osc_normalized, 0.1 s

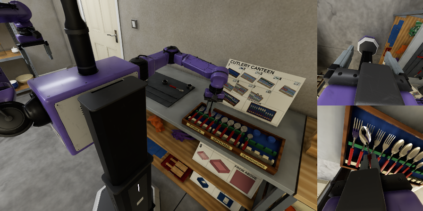R -234 -502 951, 0 1 -100, -84 -54 -1, 11. L 523 39 1182, 0 0 -100, 0 -100 0, 94. Base. Camera -465 210 1486, 52 -60 -60, -74 -67 3

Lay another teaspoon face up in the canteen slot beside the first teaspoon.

[-0.097, 0.038, -0.006, -0.004, 0.012, -0.121, 1.00, 0.000, 0.000, 0.000, 0.000, 0.000, 0.000, -1.00, 0.000, 0.000, 0.000]
